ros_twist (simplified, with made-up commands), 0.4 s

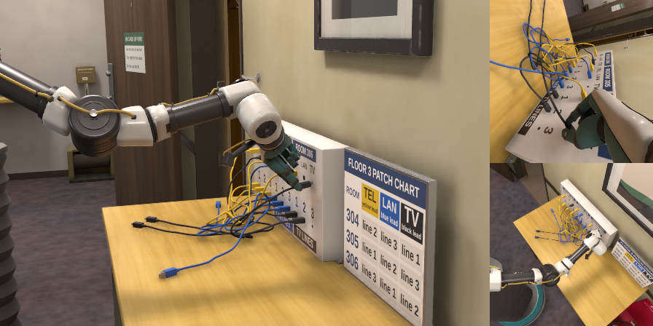R 576 -578 165, 53 -31 -79, 50 87 -1, 1, tips 15 34 125, 16 57 127, 6 43 74, -10 40 66, -21 39 60. Base. Camera -504 -1539 496, 68 71 -19, 72 -70 -2

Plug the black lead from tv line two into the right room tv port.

twist: {linear: {x: 0.005, y: -0.006, z: 0.009}, angular: {x: 0.00, y: 0.00, z: 0.00}}
gripper: {position: 0.000}
thumb: {thumb_x: 0.011, thumb_y: 0.084, thumb_z: -0.045}
index: {index_x: 0.016, index_y: -0.081, index_z: -0.050}
middle: {middle_x: 0.000, middle_y: 0.000, middle_z: -0.010}
ring: {ring_x: 0.000, ring_y: 0.000, ring_z: -0.008}
little: {little_x: 0.001, little_y: 0.000, little_z: -0.007}
cmd_vel: {linear: {x: 0.000, y: 0.000}, angular: {z: 0.000}}
